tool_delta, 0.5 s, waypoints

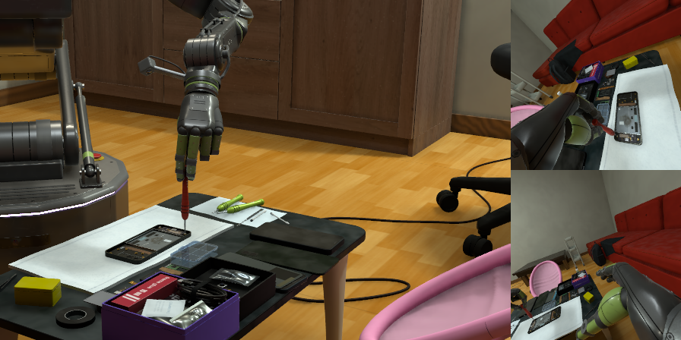R -562 277 1195, 85 50 16, 31 -22 -92, 96, tips 15 -12 123, 21 106 124, 4 106 125, -13 107 122, -28 104 102. L -112 405 1343, -7 99 -8, -6 7 100, 0, tips 13 -41 124, 25 -57 126, 6 -51 124, -11 -43 56, -22 -42 51. Camera 796, 1 28 96, 100 -2 0

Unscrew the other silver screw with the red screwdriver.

R500500500 L503500500505495439500t502491497i498509497m499501499r500500500l500500500
